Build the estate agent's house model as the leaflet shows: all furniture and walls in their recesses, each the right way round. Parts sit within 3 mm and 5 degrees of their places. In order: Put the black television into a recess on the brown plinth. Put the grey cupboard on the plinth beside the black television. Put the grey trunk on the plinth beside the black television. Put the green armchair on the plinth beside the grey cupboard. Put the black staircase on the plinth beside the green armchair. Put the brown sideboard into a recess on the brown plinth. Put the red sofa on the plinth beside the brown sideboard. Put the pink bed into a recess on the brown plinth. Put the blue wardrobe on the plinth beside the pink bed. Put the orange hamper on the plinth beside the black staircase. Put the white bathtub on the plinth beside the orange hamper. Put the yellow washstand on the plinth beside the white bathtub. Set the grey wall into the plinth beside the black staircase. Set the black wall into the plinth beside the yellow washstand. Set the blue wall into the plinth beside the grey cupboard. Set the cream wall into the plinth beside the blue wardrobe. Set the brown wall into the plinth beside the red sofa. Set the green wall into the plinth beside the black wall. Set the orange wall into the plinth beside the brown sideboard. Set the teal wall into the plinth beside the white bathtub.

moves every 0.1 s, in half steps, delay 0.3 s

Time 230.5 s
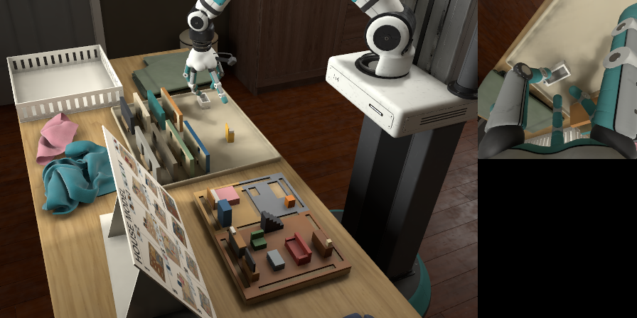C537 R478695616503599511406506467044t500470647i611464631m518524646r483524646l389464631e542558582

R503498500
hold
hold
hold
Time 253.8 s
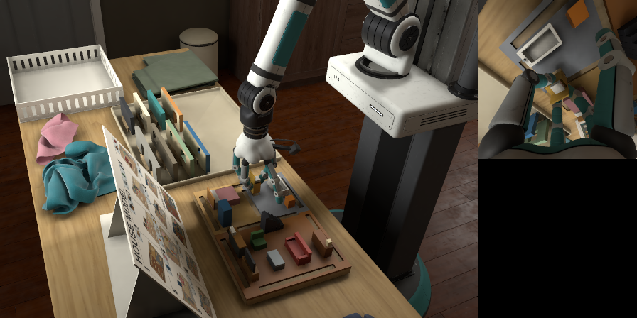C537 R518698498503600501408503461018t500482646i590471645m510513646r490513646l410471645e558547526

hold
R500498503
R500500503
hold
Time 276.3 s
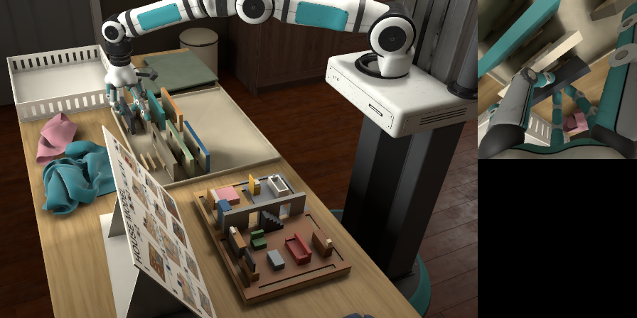C537 R422696580503600493409500458024t500480646i613463629m512516646r488516646l388463629e517605570

Rt500504500m498496500r503497500
Rt500504500m497496500r503496500
Rt500504500m497496500r503496500
Rt500504500m497496500r503496500
Rt500504500m497496500r503496500
Rt500499500m497496500r500499500
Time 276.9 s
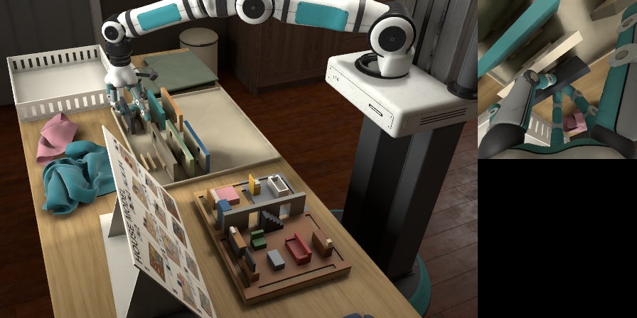C537 R422696580503600493409500458015t500484646i613463629m509513647r491512647l388463629e517605570

Rt500505497i498500501m497496497r503495497l501500501
Rt500512493i494502505m495492494r506491494l504501504
Rt500517490i494502505m493489491r508488491l506502505
R503492500i494502505r508489492l507502506
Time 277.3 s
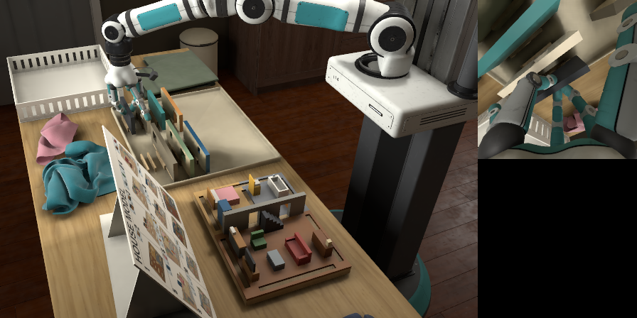C537 R422696580503600493409500458011t500485647i612464629m507510647r492510647l388463630e517605570

R503484500i494502505m493489492l506502505
R503464500i494502505l506502505
R504436499i494502504l506502505
R509418493i494502504
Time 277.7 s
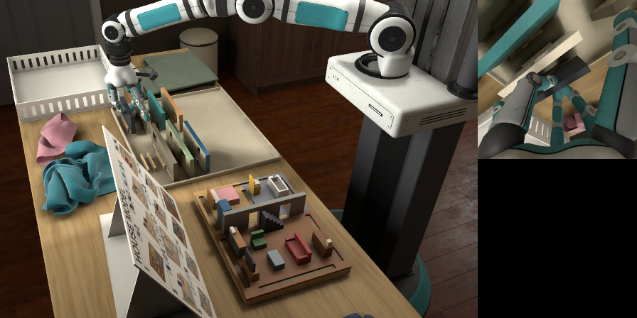C537 R422695580503600493409500458008t500487646i605466635m507510646r493510646l394465636e517604570

R519416485i494502504
R534432468i493502504
R553456451i493502504r507488493
R568478434
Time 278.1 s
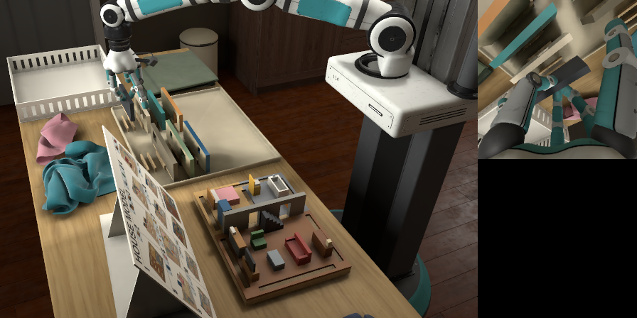C537 R423679579502600493409499458008t500487646i598468640m507510646r493510646l400467640e520591569

R581490421i495502502m494489493r506488492
R587496414
R592496413500502500500
R593498412
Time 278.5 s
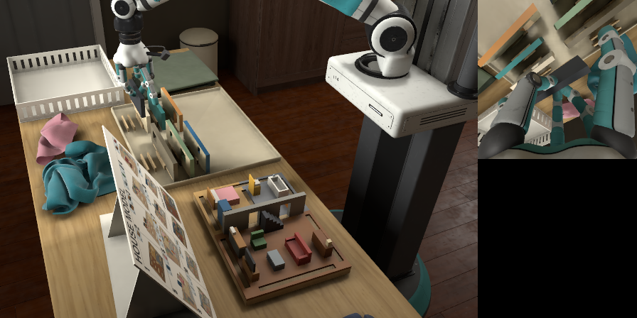C537 R437674565502600493409499458008t500487646i591470644m507510646r493510646l400467640e529569562

R593498412
R591498411
R591498411500502497500
R592498413
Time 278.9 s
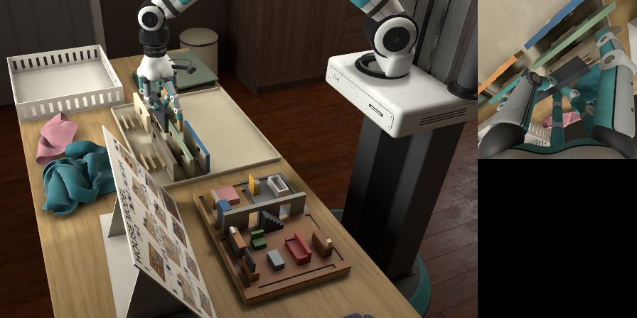C537 R457674546501600494409499459008t500487646i589471645m507510646r493509646l400467640e541554554

R592498413
R592498413
R590498414497502500500
R590500414
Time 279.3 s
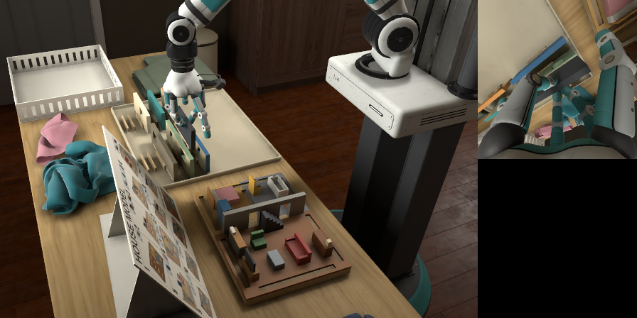C537 R477674526502600494409499460008t500487646i589471645m507510646r493509646l400467640e552545546

R590506414
R587518414
R585534418499502498500
R576548428
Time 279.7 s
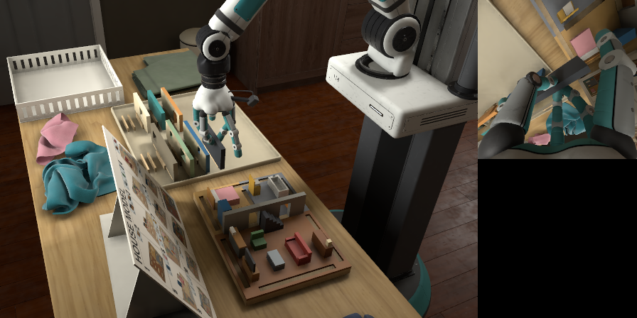C537 R497674506501600494408499461008t500487646i589471645m507510646r493509646l400467640e562540539

R560552443
R542542462t500516490m495489493r505488492
R524526481
R509510495
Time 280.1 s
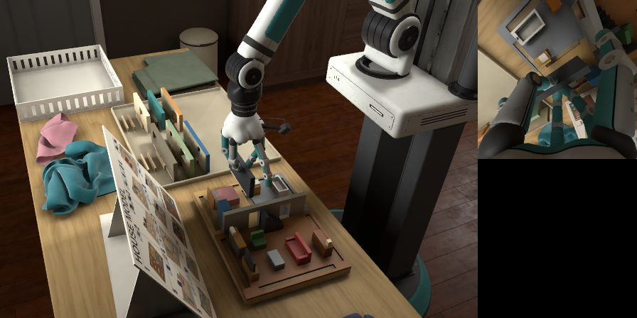C537 R513684490502600494408499462008t500487646i589471645m507510646r493509646l400467640e564541530

R503502500
hold
hold
hold
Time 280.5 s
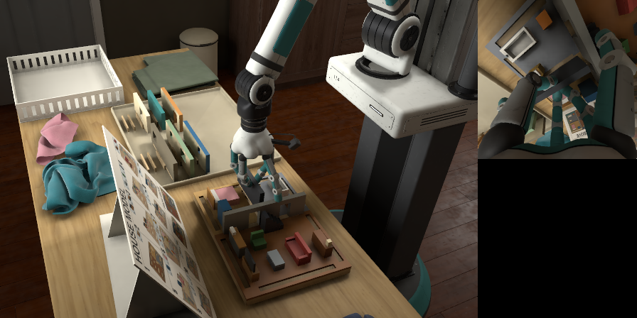C537 R516688487502600493408499461008t500487646i589471645m507510646r493509646l400467640e564543527

hold
R498498504
hold
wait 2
R504502499503500498500
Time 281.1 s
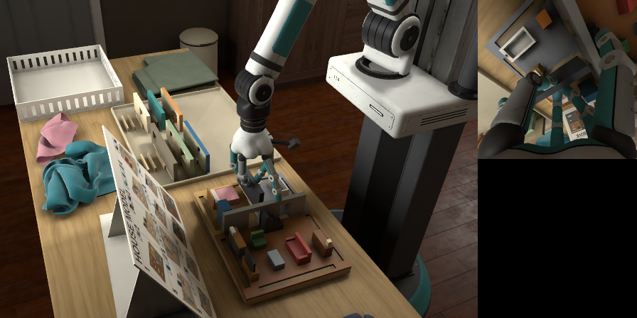C537 R516688487502600493408499461008t500487646i589471645m507510646r493509646l400467640e563543527

R508506494505500493500m496488493
R508506491503500495500
R505502493502500496500
R504500499
hold
